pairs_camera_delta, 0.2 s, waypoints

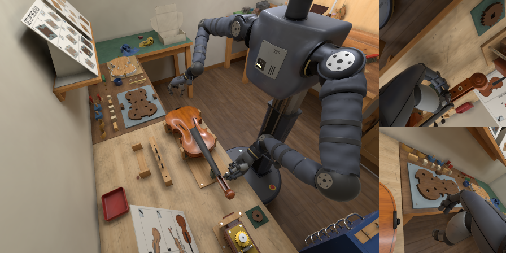R -85 -202 1106, -11 64 76, -97 -24 6, 41, tips 15 19 125, 24 75 126, 7 75 125, -10 40 66, -22 39 60. L 170 217 786, -91 34 -24, -7 -69 -72, 7, tips 16 -36 124, 23 -59 125, 7 -57 125, -10 -43 56, -22 -42 51. Base. Camera 1610, -6 -68 -73

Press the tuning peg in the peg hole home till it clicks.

R: position x=+0 y=+0 z=+0 grip=-1 thumb thumb_x=+0 thumb_y=+0 thumb_z=+0 index index_x=+1 index_y=+0 index_z=+0 middle middle_x=+0 middle_y=+0 middle_z=+0 ring ring_x=+0 ring_y=+0 ring_z=+0 little little_x=+0 little_y=+0 little_z=+0 | L: position x=+11 y=-4 z=+3 rotation rx=+0.8 ry=-0.4 rz=+0.3 grip=+6 thumb thumb_x=+0 thumb_y=+3 thumb_z=+0 index index_x=+0 index_y=-3 index_z=+0 middle middle_x=+0 middle_y=-2 middle_z=+0 ring ring_x=-1 ring_y=+0 ring_z=+0 little little_x=+1 little_y=+1 little_z=+1 | base forward=+0 left=+0 turn_left=+0.0
